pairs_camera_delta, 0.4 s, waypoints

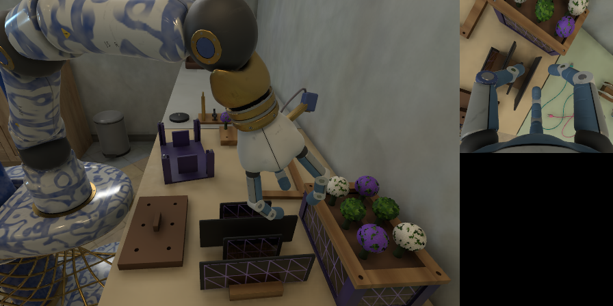R 94 67 376, 41 74 53, 11 53 -84, 45, tips 0 -31 147, 26 16 147, -26 16 147. Base. Camera 1269, 4 -84 -54

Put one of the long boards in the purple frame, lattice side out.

position x=+21 y=+49 z=+12 rotation rx=-0.5 ry=+0.3 rz=-0.3 grip=+1 thumb thumb_x=+0 thumb_y=+0 thumb_z=+0 index index_x=+0 index_y=+0 index_z=+0 middle middle_x=-1 middle_y=+0 middle_z=+0 | base forward=+0 left=+0 turn_left=+0.0
